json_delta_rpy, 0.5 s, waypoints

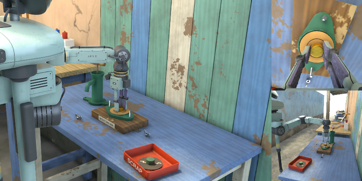R 709 186 77, 0 0 -100, 98 20 0, 30. Base. Camera -288 -1020 727, 63 70 -34, 75 -66 4

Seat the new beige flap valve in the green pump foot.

{"arm": {"position": {"x": 0.0, "y": 0.0, "z": -1.0}, "rotation": {"roll": 0.0, "pitch": 0.0, "yaw": 0.5}, "grip": 0.45}, "base": {"forward": 0.0, "left": -0.1, "turn_left": 0.0}}
